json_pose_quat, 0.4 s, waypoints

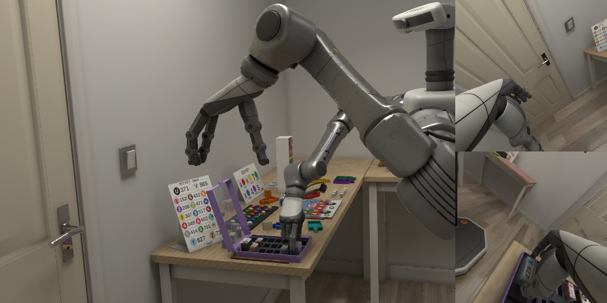R 475 -192 45, 0 1 -100, 3 100 1, 32, tips 13 17 134, 17 83 135, 7 48 68, -11 47 60. L 394 515 455, 0 0 -100, -100 0 0, 104, tips 9 10 133, 25 -112 135, 7 -113 135, -11 -113 131. Base. Camera 56 1353 609, 37 -91 -16, -93 -37 -6
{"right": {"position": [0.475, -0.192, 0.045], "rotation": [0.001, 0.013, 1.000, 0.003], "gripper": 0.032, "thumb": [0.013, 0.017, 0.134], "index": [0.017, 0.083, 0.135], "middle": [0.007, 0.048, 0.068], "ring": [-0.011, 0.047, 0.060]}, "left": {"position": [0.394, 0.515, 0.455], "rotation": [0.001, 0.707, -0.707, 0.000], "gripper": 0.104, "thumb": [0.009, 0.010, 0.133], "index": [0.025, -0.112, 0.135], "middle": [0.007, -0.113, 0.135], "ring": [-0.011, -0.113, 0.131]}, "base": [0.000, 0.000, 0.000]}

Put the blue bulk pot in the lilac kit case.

{"right": {"position": [0.475, -0.192, 0.046], "rotation": [0.002, 0.014, 1.000, 0.001], "gripper": 0.031, "thumb": [0.013, 0.016, 0.133], "index": [0.016, 0.083, 0.135], "ring": [-0.011, 0.046, 0.060]}}
